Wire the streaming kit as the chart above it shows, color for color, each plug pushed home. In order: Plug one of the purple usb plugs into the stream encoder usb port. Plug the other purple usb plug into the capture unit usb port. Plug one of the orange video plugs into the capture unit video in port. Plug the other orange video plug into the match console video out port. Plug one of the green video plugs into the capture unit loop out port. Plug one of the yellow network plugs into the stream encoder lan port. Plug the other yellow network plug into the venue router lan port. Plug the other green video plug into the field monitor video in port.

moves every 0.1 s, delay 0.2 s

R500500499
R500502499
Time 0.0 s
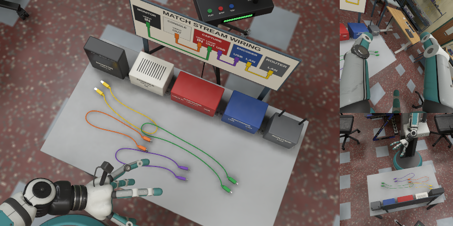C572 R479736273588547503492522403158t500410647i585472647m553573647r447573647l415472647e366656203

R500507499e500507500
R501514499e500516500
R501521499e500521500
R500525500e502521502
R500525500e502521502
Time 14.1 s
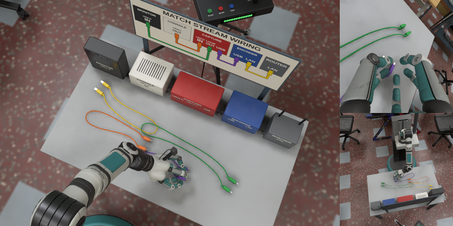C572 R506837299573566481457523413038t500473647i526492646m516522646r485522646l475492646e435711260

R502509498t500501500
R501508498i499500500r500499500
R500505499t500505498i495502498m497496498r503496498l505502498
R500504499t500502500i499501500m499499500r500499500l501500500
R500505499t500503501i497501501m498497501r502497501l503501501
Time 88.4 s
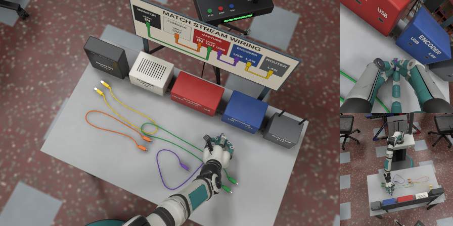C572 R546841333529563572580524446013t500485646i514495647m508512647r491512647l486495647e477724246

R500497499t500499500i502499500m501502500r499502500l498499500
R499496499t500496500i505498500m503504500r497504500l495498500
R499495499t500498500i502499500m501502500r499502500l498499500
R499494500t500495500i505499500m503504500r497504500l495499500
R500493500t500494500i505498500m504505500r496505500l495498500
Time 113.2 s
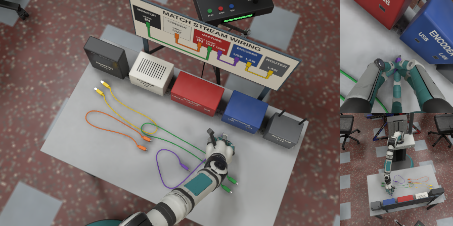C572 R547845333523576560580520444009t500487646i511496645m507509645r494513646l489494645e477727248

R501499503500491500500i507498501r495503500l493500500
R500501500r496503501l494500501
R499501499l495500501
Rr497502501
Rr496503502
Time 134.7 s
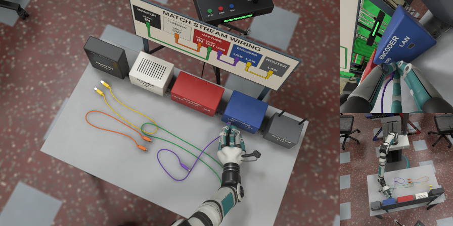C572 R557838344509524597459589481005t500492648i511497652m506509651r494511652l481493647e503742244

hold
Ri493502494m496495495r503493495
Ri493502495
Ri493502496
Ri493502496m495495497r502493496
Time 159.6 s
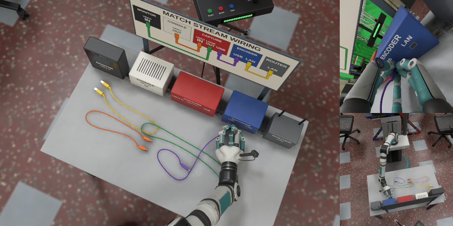C572 R556838345512522597460590484010t500487644i510497643m506509643r494514644l487493645e502742245

Rt500497502i504499502m502503502r497498500l500504500
Rl499504500
hold
Rm500501500r499496499l502504499
Rt500505497i494503496m496495496r504490495l509506494
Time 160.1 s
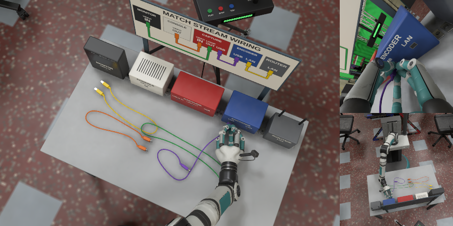C572 R556838345512522597460590484012t500486645i512496644m507510644r493514645l486493645e502742245

Rt500509495i487505492m492490492r508485491l515508490
Ri488504493l514508491
Rt500502499i496501498m497497498r502492496l507506496
Rt500496502i504499502m502503502r497498500l500504500
Ri504499502
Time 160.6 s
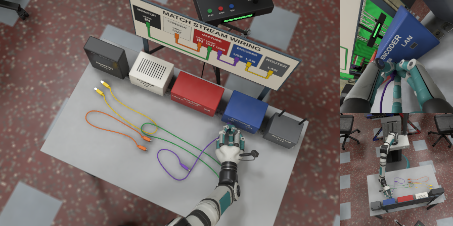C572 R556838345512522597460590484007t500489643i509497642m505508642r495513644l488492644e502742245

Rl500504500
Rt500501500i499501500m498499500r500494498l504504498
Rt500506497i492503496m494493496r505489494l510507494
Rt500509494i487505492m492490492r508485490l515508490
Rt500505497i492503495m495494495r505489494l510507493
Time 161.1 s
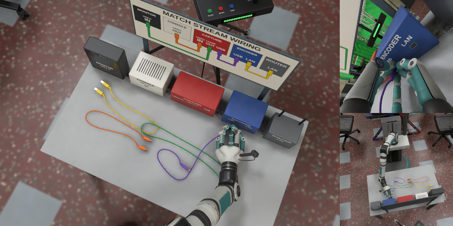C572 R556838345512522597460590484012t500486645i512496644m506510644r493514645l487493645e502742245

Rt500497501i502500501m501503501r498497499l501504499
Rt500496502i504499502m501504502r497498500l499504500
Rm501503502
Rt500499501i501500501m500501501r499496499l502504499
Rt500505497i494503496m496495496r504490495l509506495
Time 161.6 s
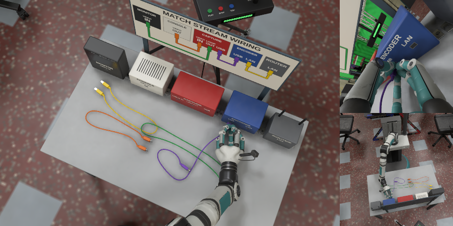C572 R556838345512522597460590484012t500486645i512496644m506510644r492515645l487493645e502742245

Rt500510495i487505492m492489492r508485491l515508491
Rt500509495i488504492
Rt500502499i497501498m497498498r502492496l506506496
Rt500496502i504499502m501504502r498498500l499504500
Rr497497500
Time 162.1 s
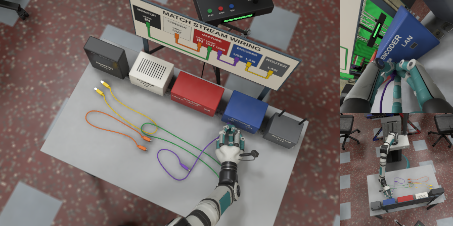C572 R556838345512522597460590485007t500489643i509497642m504507642r494513644l489493645e502742245

Rt500498501
Rt500502499i498501499m498498499r501493497l504504497
Rt500507496i491503495m494493495r506488493l511507493
Rt500509494i488504492m492490492r508485490l515508490
Rt500506497i492503495m494493495r506488493l511507493
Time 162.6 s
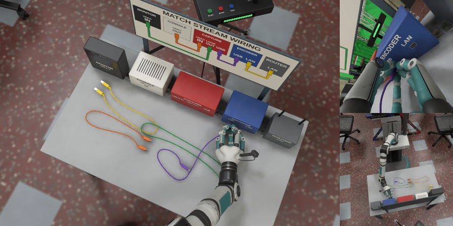C572 R556838345512522597460590484011t500486644i511496644m505510644r493514645l487493645e502742245

Rt500498501i502500501m500502501r499496499l502504499
Rt500497502i504499502m501504502r498498500l500504500
Rm501503502l500504500
hold
Rt500503499i495502498m497497498r503491496l506505496
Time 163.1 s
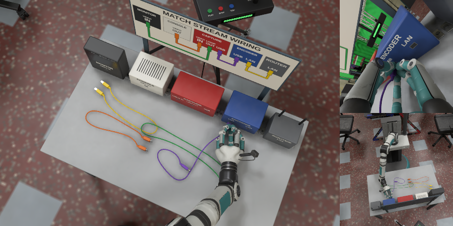C572 R556838345512522597460590484012t500486645i512496644m505510644r493515646l487493645e502742245

Rt500508496i489504494m493491493r507486492l513507492
Rt500508495i488504492m492490492r508485490l514508490
Rt500502499i497501498m497497498r503492496l507506496
Rt500496502i504499502m501503502r498498500l500504500
hold
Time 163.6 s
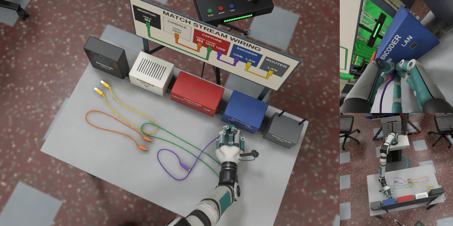C572 R556838345512522597460590484007t500489643i509497642m504508643r494513645l488492645e502742245

Rt500498501r498497499
Rt500501499i499501499m499500499r501494497l503504497
Rt500506496i492503495m495494495r505488493l510506493
Rt500509494i487504492m492490492r508484490l514508490
Rt500506497i491503495m494493495r506487493l511507493
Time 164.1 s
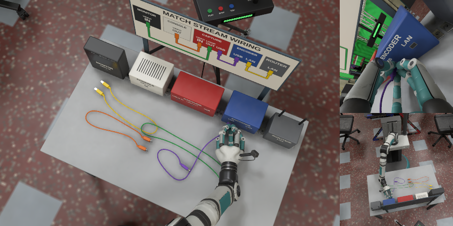C572 R556838345512522597460590484010t500487644i511496643m505509643r493514645l487493645e502742245

Rt500498501i501500501m500502501r499496499l502504499
Rt500496502i504499502m502504502r498498500l500504500
Rl500504500
Rt500499501
Rt500504498i495502497m497497497r503491495l506505496
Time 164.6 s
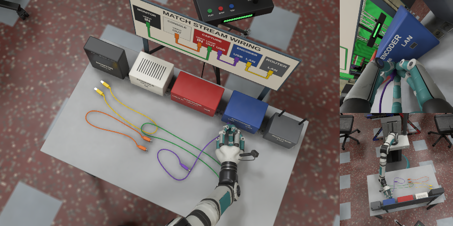C572 R556838345512522597460590484012t500486644i512496644m506510644r493515646l487493645e502742245

Rt500509495i489504493m492491493r507486491l513507492
Rt500509495i487504493m492490493r508485491l514508491
Rt500503498i495502497m496496497r504490495l508506495
Rt500497502i504499502m501503502r498498500l499504500
hold
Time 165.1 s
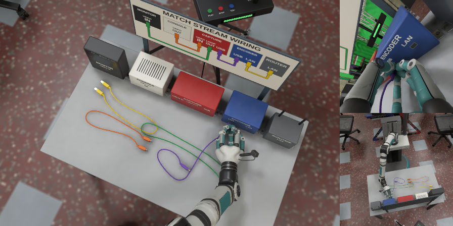C572 R556838345512522597460590484007t500489643i509497642m504508642r494513645l488492645e502742245

Rt500498501
Ri500501500m499500500r500495498l503504498
Rt500505497i493503496m495495496r505489494l509506494
Rt500509495i487504492m492490492r508484490l515508491
Ri488504493
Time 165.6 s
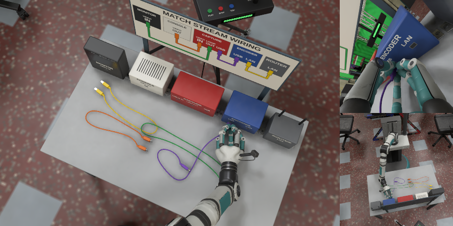C572 R556838345512522597460590484012t500486645i512496644m505510644r492515646l487493645e502742245

Rt500501500i498501499m498499499r502493497l505506497
Rt500497502i504499502m501504502r498498500l499504500
hold
hold
Rm499501500r500495498l502504499
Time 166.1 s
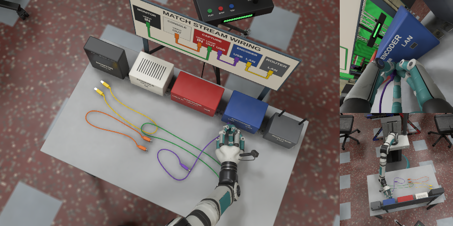C572 R556838345512522597460590484011t500487645i511496644m505509644r493515646l487493645e502742245

Rt500505497i493502496m495495496r504490494l509506495
Rt500509494i487504492m491490492r508484490l515508490
hold
Rt500502499i496502498m497497498r503491495l507506495
Rt500496502i504499502m502504502r498498500l499504500
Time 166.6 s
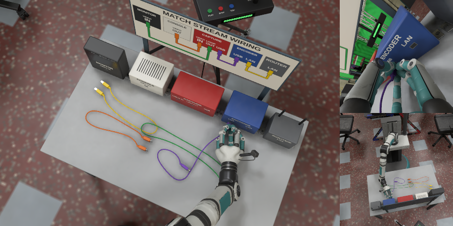C572 R556838345512522597460590484007t500489643i509497642m504508642r494513645l488492645e502742245

Rm501504502
hold
Rt500501500i499501500m498499500r501494497l504504498
Rt500506497i492503496m494493496r506488493l511506494
Rt500510495i487504492m492490492r508484490l515508491
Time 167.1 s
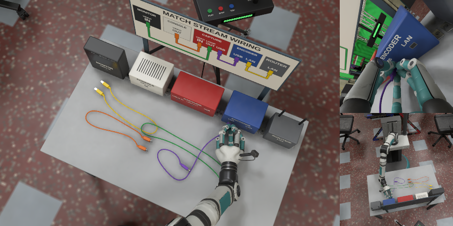C572 R556838345512522597460590484013t500485645i512496644m505510644r492515646l486493645e502742245

Rt500508495
Rt500501499i498501498m498499498r502493496l505506496
Rt500496502i504499502m501504502r498498500l499504500
hold
Rt500498501r499497499
